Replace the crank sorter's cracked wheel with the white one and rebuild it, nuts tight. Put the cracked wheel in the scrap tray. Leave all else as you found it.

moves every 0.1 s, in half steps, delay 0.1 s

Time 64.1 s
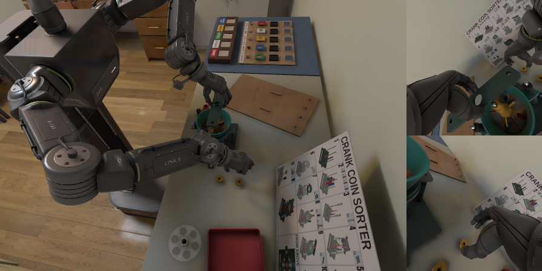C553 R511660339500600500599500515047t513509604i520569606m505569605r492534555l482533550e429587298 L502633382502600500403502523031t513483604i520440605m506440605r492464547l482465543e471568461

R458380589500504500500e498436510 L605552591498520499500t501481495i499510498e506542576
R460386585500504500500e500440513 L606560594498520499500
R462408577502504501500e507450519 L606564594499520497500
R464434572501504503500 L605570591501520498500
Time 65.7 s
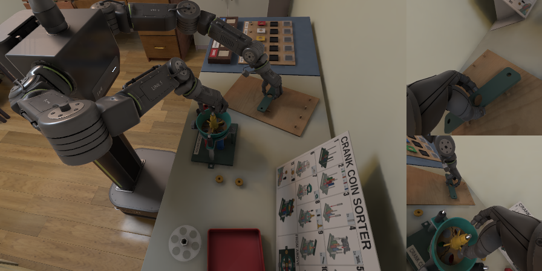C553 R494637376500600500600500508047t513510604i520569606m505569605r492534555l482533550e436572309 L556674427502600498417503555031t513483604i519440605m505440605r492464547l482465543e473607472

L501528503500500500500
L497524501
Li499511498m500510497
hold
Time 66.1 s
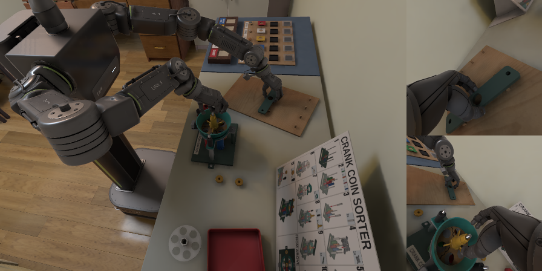C553 R494637376500600500600500508047t513510604i520569606m505569605r492534555l482533550e436572309 L557678427502600498417503555030t513483604i519440605m505440605r492464547l482465543e472610470

hold
hold
hold
R498514499t500506500i500494500m500494500e505504504 Lt501490498i500505499m500505499
R498528499t500511500i500489500m500489500e507514503 L496498500t500499500i500499500m500501500
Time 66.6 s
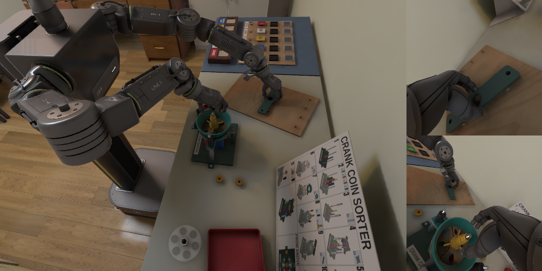C553 R494637376500600500600500508046t513510604i520569606m505568605r492534555l482533550e436573309 L557678427502600498417503555030t513483604i519440605m506440605r492464547l482465543e472610469

R496544500t500512500i500488500m500488500e510522502 Lt500501500m500499500
R496552500t500511500i500489500m500489500e512530503 Lt500501500i500498500m500498500
R496546500t500503500m500495500e510526502 Lt500501500i500498500m500498500
R497534501t500504500m500496500e509522504 Lt500502500i500497500m500497500
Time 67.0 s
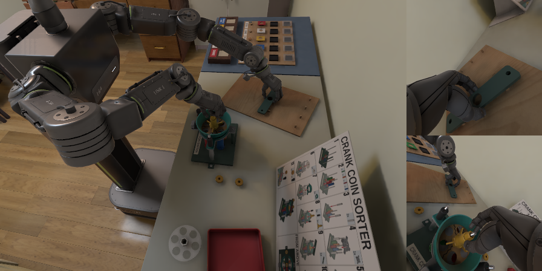C553 R494644376500600500600500508019t513523605i520555606m505554605r492534555l482533550e438576310 L557679427502600498417503555035t513485604i520438606m506438605r492464547l482465543e472610470

Rt500500499m500499500e505512503 Lt500504500i500495500m500495500r500500501l500500502
Rt501508497i499494498m500495498r500500499l501500499 L496494500t500503500r500502505l500501503
Rt501509497r500500498l501500498 L496486500l501502503
Rt501510498i499493498m500494498r500500497 L494472499r500501502l500501504
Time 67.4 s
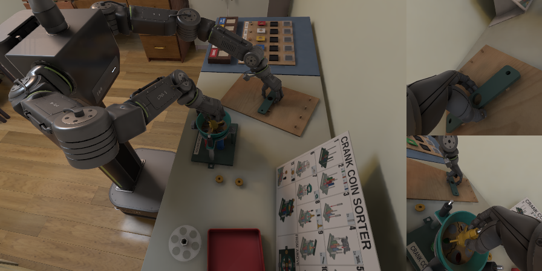C553 R494647376500600500600500508016t513524604i520552605m505553605r492534555l482533549e438577310 L557678427502600498417503555043t512489604i520433606m506433605r492466550l482466545e472610470

Rt501511497m500493497l500500498 L490446498r500500502e506458520
R496500498t501512497r500500498 L480424491l500500503
Rt501513496i499493498m500492497r500500498l500501498 L456412477500496500500
Rt501514496r500500498 L425416463502492501500m499500500r500500502
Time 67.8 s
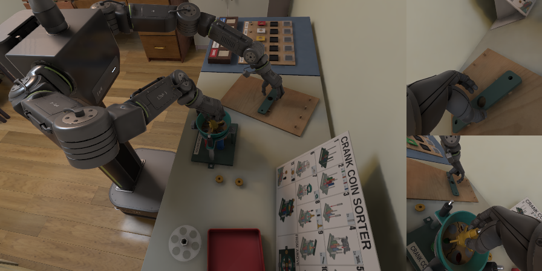C553 R494647376500600500600500508015t513525604i520551605m505553605r492534552l482533547e438577310 L556671426503600498417503555043t513489604i520433606m506433605r492466553l482467549e473601475

Rt501515495i498492497r500501498l500501498 L398422450501488503500
R496498498t501516495m499490496 L381428442501486503500r500500502
R498484499t501517495i498491497r500501498 L376428440499486502500
R498464499t501518494i498490497m499489496l500501499 L375430437501486503500
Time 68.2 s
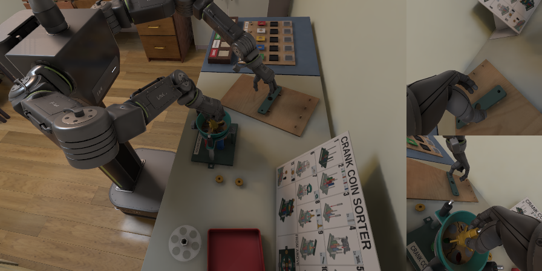C553 R494647376500600500600500508014t513526604i520551605m505553605r492535550l482534545e438577310 L541658419502600499413502550043t513489604i520433606m505433605r492466555l482467550e472586482

R498434499501500498500 L375428437501486503500e489436506
R496408498t500512497i499493498m500492497r500501498l500501499 L374428434501486503500e490438493
R496392498t499510497i499494498m501493497l500500499e476444495 L374428434501486503500
R496390494t499508497i499495498m501494497e473442496 L378432436501486503500
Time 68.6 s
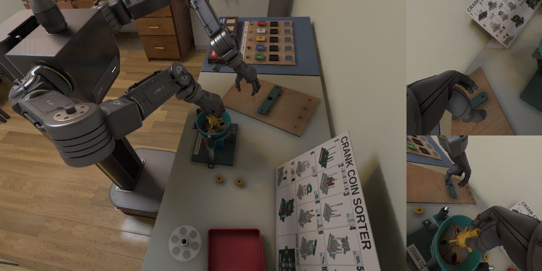C553 R494637376500600500600500508014t513525604i520551605m504553605r492535548l482535544e435571309 L522648409502600499410502543043t513489604i520433606m505433605r492466556l482467550e470575483

R500408482t499507498i499496499m500495498 L392440443501488503500
R503436461t500507498i499498499m500496498 L407454452501490503500
R509474429t501512497i499496499m500494498 L422478459501492503500
R514506399 L435502465
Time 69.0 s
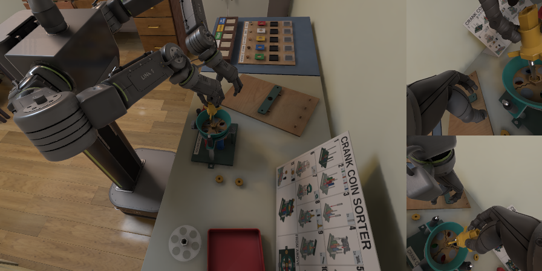C553 R494624372500600500600500508015t512524604i520551605m505553605r492536547l481535543e430566306 L506639401501600500407501537043t513489604i520433606m505433605r492466556l482467550e469569479

R518530376t501514496i499495498m500493497e446536437 L451514473500496500500
R519544365i499494498e445542439 L466516482500496500500
R518562367t501514496m499492497e448548445 L480510491
R516578377t501516495i499493498m499491496e460552457
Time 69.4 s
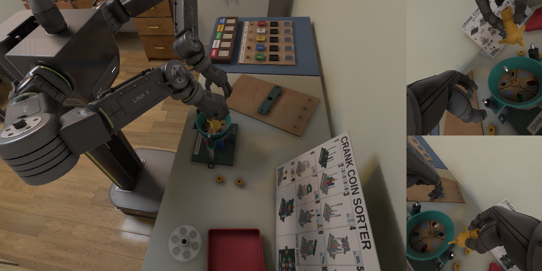C553 R498628354500600501600500508015t512525604i520551605m506553605r492536547l481535543e421572296 L499640396501600500406501535043t513489604i520433606m505433605r492466556l482467550e470570476

R515596388
R514608399
R513614402t501515495
R511616406
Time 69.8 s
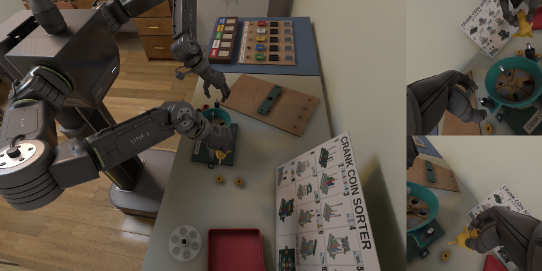C553 R500643336500600501600500508014t512525604i520550605m505553605r492536547l481535543e417581291 L498641396500600500406500534043t513489604i520433606m505433605r492466556l482467550e470570475

R511612410e497548492
R510606417t501514496i499494498e504544497
R509586434e508534502
R505566452t501513496m500492497
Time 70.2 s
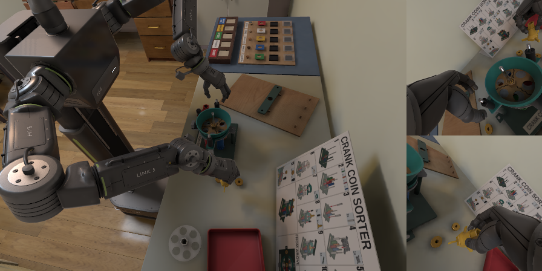C553 R502661322500600501600500508014t512525604i520550605m505553605r492536547l481535543e416588290 L498641396500600500406500534043t513489604i520433606m505433605r492466556l482467550e470570475

R503546470i499495498
R500536482t501512497m500493497
R500532491t500507498i499498499m500495498
R501530494
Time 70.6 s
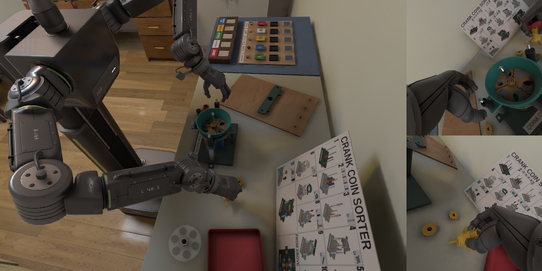C553 R503669316500600501600500508014t512525604i521550605m505553605r492536547l481535543e417591290 L498641396500600500406500534043t513489604i520433606m505433605r492466556l482467550e470570475

R499528497t501509498i499497499
R498522499t501511497i499496499m500494497
R499514502t501512497i499495499m500493497
hold
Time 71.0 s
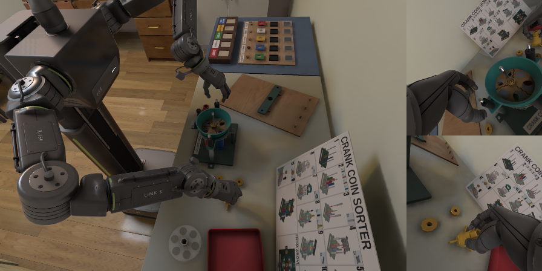C553 R503673315500600500600500508015t513524604i520551605m505553605r492536547l481535543e418593290 L498641396500600500406500534043t513489604i520433606m505433605r492466556l482467550e470570475

Rt501513496i499495498m500493497
Rt501515496i499494498m500492497
Rt501516495
Rt501517494i499493497m499491496
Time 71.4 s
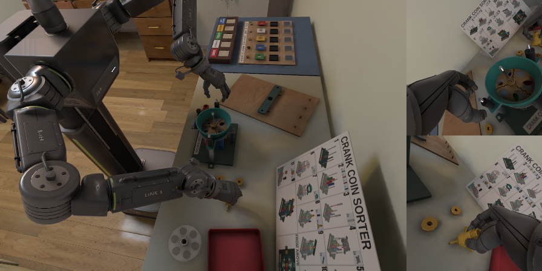C553 R503673316501600500600499508014t513525604i520550605m505552605r492536547l481535543e418594291 L498641396500600500406500534043t513489604i520433606m505433605r492466556l482467550e470570475

Rt501513496i499495498m499493497
R496500503t500504499i499498499m500497499
Rt500499500i500501500m501500500
R497498501t500498500i500501500m501501500
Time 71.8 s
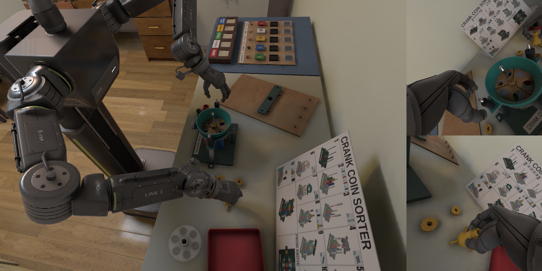C553 R503674316500600500600500508016t512523604i520551605m505553605r492536547l481535543e418594291 L498641396500600500406500534043t513489604i520433606m505433605r492466556l482467550e470570475

Rt500498500i500502500m500502500
R497488501t500498500i500503500m500503500
R496476503t500495500i500508500m500506500r500499501l500500501
R497452505t500490500i500513500m500511500r500498503l500500502
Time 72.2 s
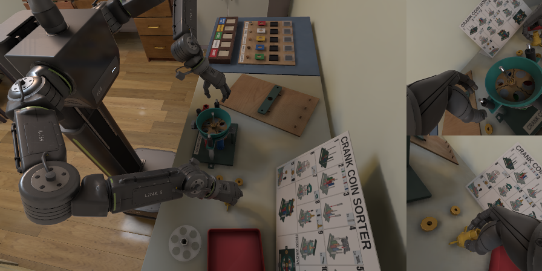C553 R503673315500600500600500508023t512520604i520555605m505557605r492535547l481535543e418593290 L498641396500600500406500534043t513489604i520433606m505433605r492466556l482467550e470570475

R495432511i500512500m500510500r500499505l500499503
R490422531500502500500l501498505e489464495
R481422555r500500502e494460499
R472428584500504500500r500500502l500500501e499466502
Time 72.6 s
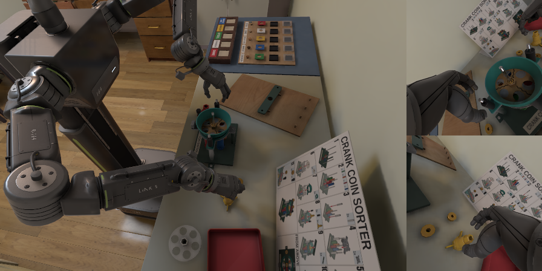C553 R502662319501600500600499507042t512512604i520567605m505567605r492534552l482533548e415588289 L498641396500600500406500534043t513489604i520433606m505433605r492466556l482467550e470570475

R465432603500506500500l500500502e509468509
R462434615500508500500r500500502e516476512
R460438618500508500500r500500502e526474519
R460438618500506500500
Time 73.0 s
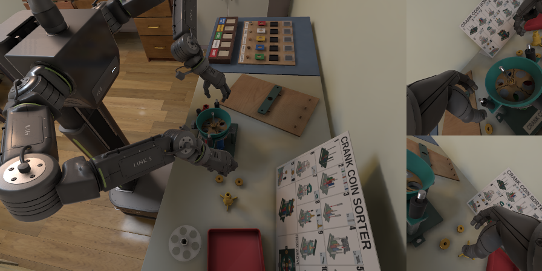C553 R497652335501600500600499503043t512512604i520567605m505567605r492534554l482533550e416584290 L498641396500600500406500534043t513489604i520433606m505433605r492466556l482467550e470570475

R462442615500506500500
R466448601501506503500
R470458583
R479470559
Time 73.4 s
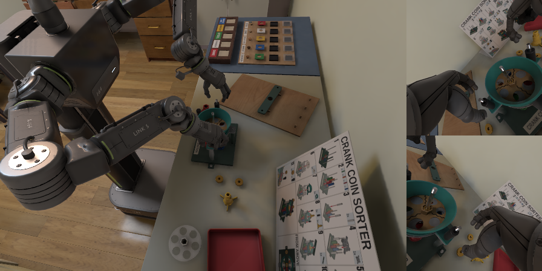C553 R492643351500600500600500500043t512512604i520567605m505567605r492534555l482533550e422580294 L498641396500600500406500534043t513489604i520433606m505433605r492466556l482467550e470570475

R486482535500502500500
R493490519
hold
hold
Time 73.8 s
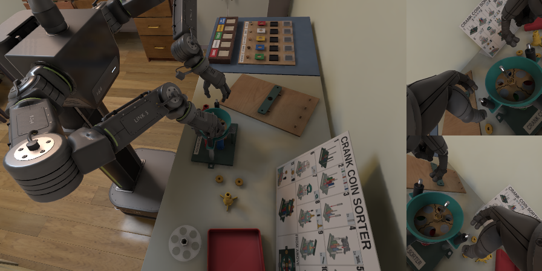C553 R491641356500600500600500499043t512512604i520567605m505567605r492534555l482533550e424579296 L498641396500600500406500534043t513489604i520433606m505433605r492466556l482467550e470570475

hold
hold
R496510503t500506500i500495500m500495500 L497510501t500494500i500506500m500506500
R496522503t500511500i500489500m500489500 L497522501500502500500t500489500i500511500m500511500
R496534503t500512500i500488500m500488500e509508504 L496534498t500488500i500512500m500512500
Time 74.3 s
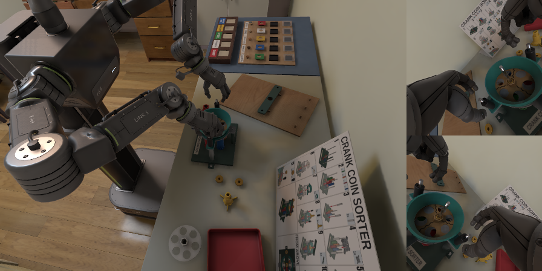C553 R490642356500600500600500499033t512517604i520562605m505562605r492534555l482533550e424579296 L498642396500600500406500534033t513484604i520438606m505438606r492466556l482467550e470571475

R498538504t500510500i500489500m500489500e511512505 L498540499t500489500i500509500m500511500
R498532504t500503500i500496500m500495500 L497534501t500497500i500506500m500506500
R499524502t500502500i499496500m500497500 L497524501t500497500i500504500m500504500
Rt500503500m500500501 Li500501500m500501500
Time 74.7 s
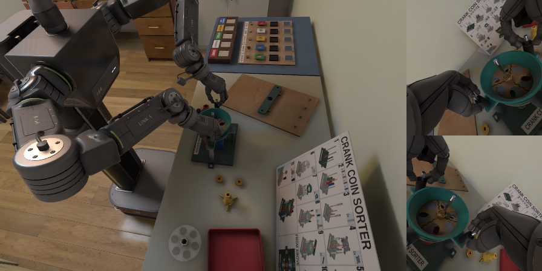C553 R491648356500600500600500499015t512525604i520552605m505553605r492534555l482533550e425581297 L498648396500600500406500535015t513476605i520448606m505448606r492466556l482467550e471574474

R497506501t501500500i500501500m500499500 Lt501493498i499504498m500504498r500500499
Rt501506498i500498499m500496498l501500499 Lt501487495i499508497m500507496r500500497l500500498
Rt501512496i499495498m499493496r500500497l501500498 Lt502484494i499510497m500509496l501500498
Rt500508498m499494498 Lt501484494m500509496r500500497
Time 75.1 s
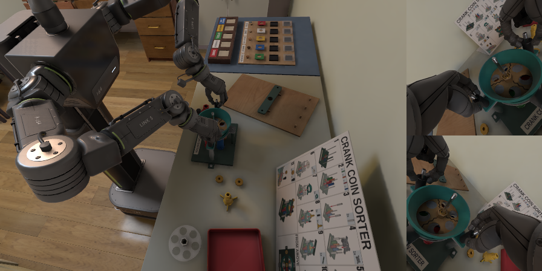C553 R491649356500600500600500499013t513527604i520551605m505552605r492534554l482533549e426581297 L498648396500600500406500535011t513473604i520449605m505449605r492466553l482467548e472574474

Rt500509497m500494498l500500498 Li498509497l501500498
Rt500510497i499495499r500500498l500500498 Lr500500498
Rr500500498 Lt502484494r500500498l500500498
Rr500500498l501500498
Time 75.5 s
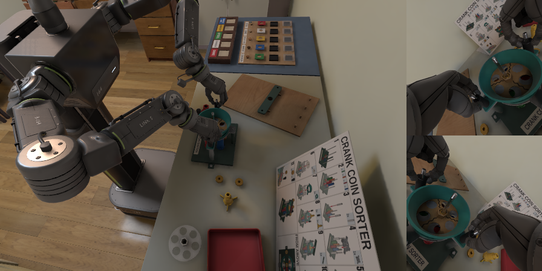C553 R491649356500600500600500499012t513527604i520551605m505552605r492534551l482533547e425581297 L498648396500600500406500535011t513473604i520449605m505449605r492466551l483467546e472574474

R497496501r500500498 L497496501r500500498l500500498
R497482501 L497482501
R497462501r500500498l500500498 L497462501
R497432501 L497432501r499499499l500499499e487460509
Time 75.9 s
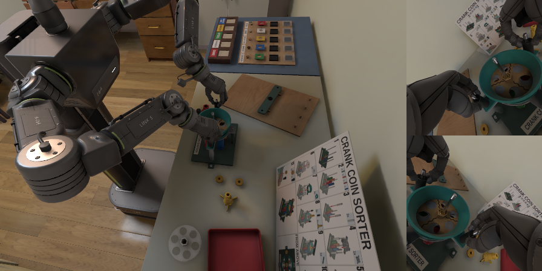C553 R491647356500600501600500499012t513527604i520551605m505552605r492534549l483533545e425581296 L498646396500600500406500535011t513473604i520449605m505449605r492466549l482467544e471573474

R496408503 L496408503e481446513
R497398501 L498398504e478442514
R503406499r499501499l500501499 L501406507
R518442486 L512444517r500499499l500499499
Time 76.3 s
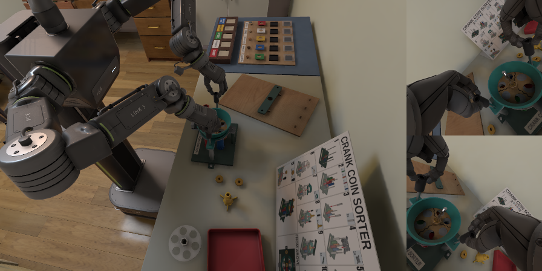C553 R491633356500600500600500499012t513527604i520551605m505552605r492534548l482533543e422574296 L498632396500600500406500535011t513473604i520449605m505450605r491466548l482466544e468565477

R534484474 L525488532
R557532458 L538546542
R573570448 L545590550e511554529
R582594439t500511496m499493497r500501499l500501500e530546512 L546620552e516568523
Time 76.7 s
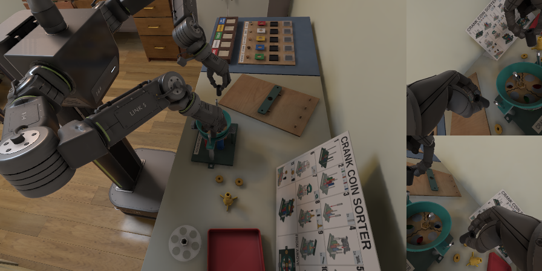C553 R498634351500600501600500499012t513527604i520551605m505552605r491535547l482534543e423576296 L503635401500600500406500535011t513473604i520449605m505450605r491465547l482465543e468568481

R585604436t500513496i499495498m499492497e536550517 L544634552e516576518
R586608434t500515495i499494498m500491496r500501500e540554523 L539636549e516580514
R584610433t501515495i499493498m500491496r500501500e545560527 L537632548e512582512
R584610433e546566535 L530612540e510568507
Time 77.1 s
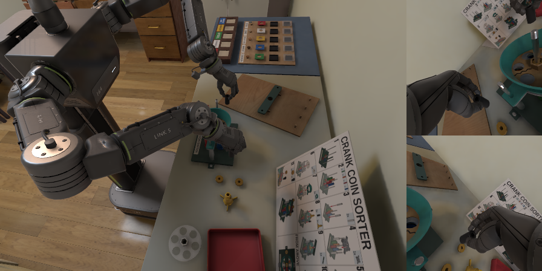C553 R512650341499600501600501499011t512527604i520550605m505552605r491536547l482535543e429583299 L510656409500600500406500535011t513473604i520449605m505450605r491465547l482465543e470580484

R580604438e549562541 L521588530
R567588447e544556538 L513564519
R549570461e537548535 L506546511
R532552475 L503538508
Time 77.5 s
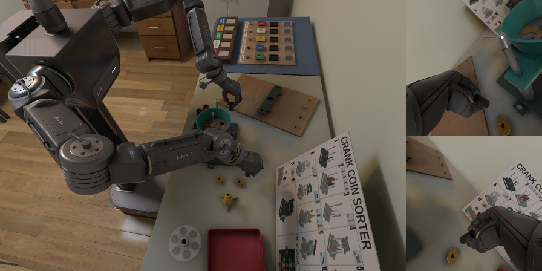C553 R523665332499600501600501499011t512527604i520550605m505552605r492536547l482535543e435592304 L513668412500600500406500535011t513473604i520449605m505450605r491465547l482465543e471587484

R518540484 L500532504
R511534492t501512496i499495498m500492497 L500528504
R507532494t500510497i499497498m500494497 L499524502
R504530497 L499516502
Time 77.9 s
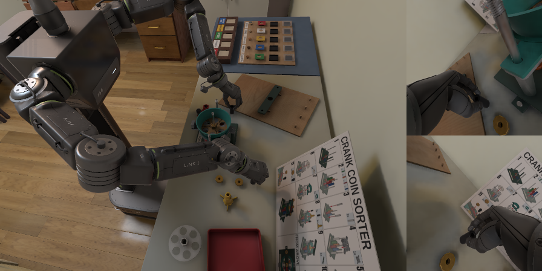C553 R526671330500600500600500499012t512527604i520550605m505552605r492536547l482535543e437596307 L514673413500600500406500535011t513473604i520449605m505450605r491465547l482465543e471591484

R501524498
hold
hold
hold
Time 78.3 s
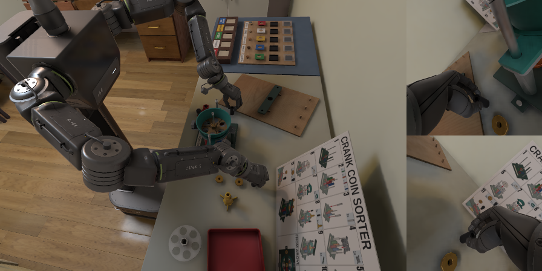C553 R526674329500600500600500499012t512527604i519551604m505552605r492536547l482535543e438598308 L514674413500600500406500535011t513473604i520449605m505450605r491465547l482465543e471592484

hold
Rt500505499i500498500m500497499 Lt501492498i499505499m500504499
R497498501t500501500i500500501m500500501 L497498501t500499500i500500501m500501500
Rt500499500i500501500m500501500 Lt500501500i500499500m500499500
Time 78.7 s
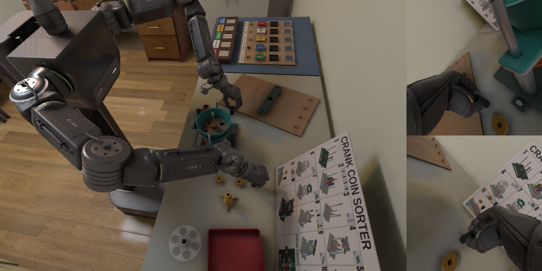C553 R526674329500600500600500499013t511526604i520551605m505553605r492536547l482535543e438598308 L514674413500600500406500535012t513474604i520449606m505449605r491465547l482465543e471592484

R497496501t500499500i500502500m500502500 L497496501t500501500i500498500m500498500
R497488501t500498499i500503499m500502499 L498488499t500502499i500498499m500498499
R496474503t500497500i500503500m500503500 L498476499t500502500i500497500m500497500
R490454507t501495500i500505500m500505500r500499503l500500501 L495454497t500506500i500493500m500493500r500501502l500500502
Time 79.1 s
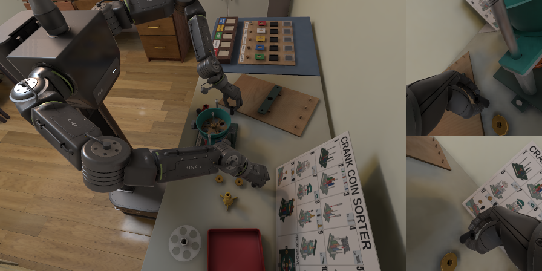C553 R526673329500600500600500499018t511524604i520554604m505555605r492536547l482535543e438598307 L514673413500600500406500535017t513477604i520446605m505447605r491465547l482465543e471591484

R484440510i500505501l500498505 L491440496t500505501i500494500r500501505l500501503
R480442515501494498500m500503500r500498506l500499503 L487436494498504499500l500502505
R476450518502490496500t501498500i500502500r500500503 L485442491497510496500e492466512
R463450527502482492500r500500503l501499502 L475434484494518493500r500500502l500500502e489464519
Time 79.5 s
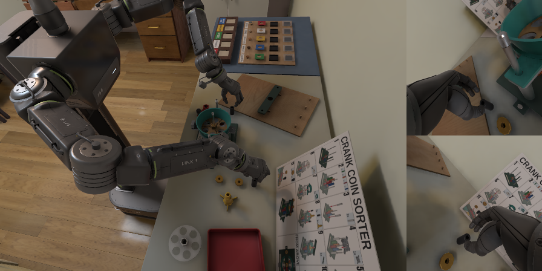C553 R524665331501600501600499501027t512520604i520559605m505559605r492534552l482534546e435593304 L512664412501600499407501536028t512481604i520440605m505441605r492466552l482467548e470586486

R449442538503478488500i500501500r500500502l501499503 L464420474492526489500l501500501e485458522
R429428553505472485500l501499503 L450400466489532486500r500500502l501500501e481452526
R415416564506466483500r500500501 L443390462487534485500e478448527
R405408570507462481500r500500501l500500501 L446396464489532486500r500500502l500500501
